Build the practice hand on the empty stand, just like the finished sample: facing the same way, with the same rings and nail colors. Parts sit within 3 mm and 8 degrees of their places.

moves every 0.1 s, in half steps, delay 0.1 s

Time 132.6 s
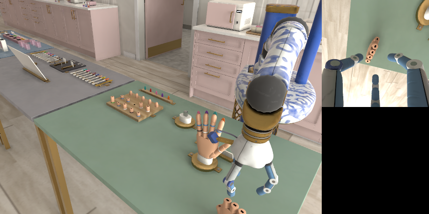C529 R554619350500600500580500561065t500459646i535520646m465521647e593544420

R500538496498496501500
R499520498
R498508501
hold
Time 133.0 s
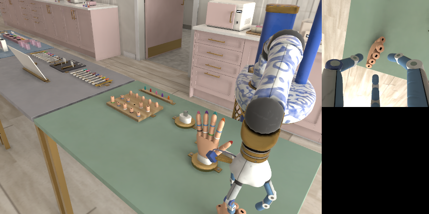C529 R554625350500600499578501562065t500459646i535520646m465521647e592547420

hold
hold
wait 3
R501506502
R499516503
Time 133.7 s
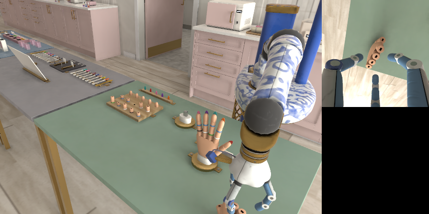C529 R554625350500600499578501562065t500459646i535520646m465521647e592547420

R499530503
R499542503
R501548502
R501548502
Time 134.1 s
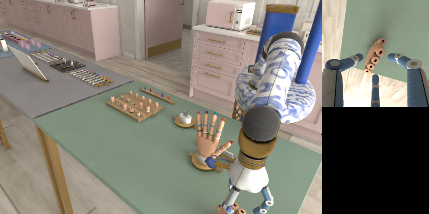C529 R554634350500600499578501562065t500459646i535520646m465521647e592550419

R500536500
R501522502
R500508500500502500500
R500502500
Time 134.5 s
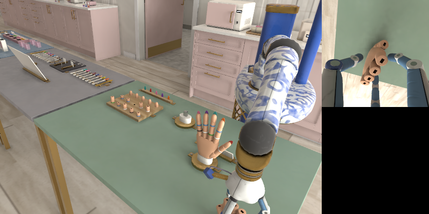C529 R554639350500600499578501562065t500459646i535520646m465521647e591553418

hold
Rt500502500i498499500m502498500
Rt500508500i493496500m507496500
Rt500511500i490494500m510494500
